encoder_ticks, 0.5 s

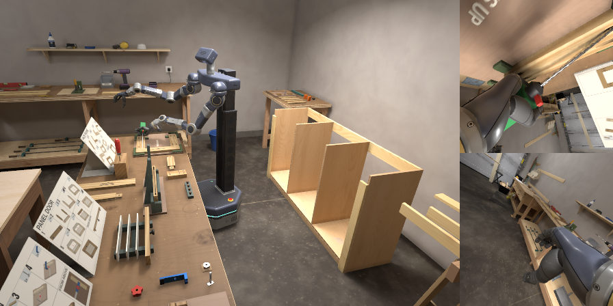R joints 61 67 -55 64 19 -58 42, 627 -605 233, 31 -21 -93, 64 -68 37, 76, tips 15 1 125, 21 92 125, 4 92 126, -13 93 122, -27 91 108. L joints -36 39 -30 54 -29 -42 -105, 586 -224 100, 96 -25 13, -5 31 95, 0, tips 15 -36 119, 19 -50 123, 5 -43 120, -12 -48 119, -30 -62 109. Torso joints 569. Base. Camera 1046 1989 924, -47 -77 -42, -86 51 3
2739,2811,1423,2779,2267,1386,2525,76,15,1,125,21,92,125,4,92,126,-13,93,122,-27,91,108,1643,2497,1705,2667,1723,1564,851,0,15,-36,119,19,-50,123,5,-43,120,-12,-48,119,-30,-62,109,569,0,0,2048

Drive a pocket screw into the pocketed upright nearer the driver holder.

2736,2812,1422,2781,2264,1382,2528,76,15,1,125,21,92,125,4,92,126,-13,92,122,-28,94,108,1674,2477,1705,2683,1743,1577,813,0,19,-61,108,20,-34,115,5,-43,119,-12,-48,119,-28,-60,109,569,0,0,2048
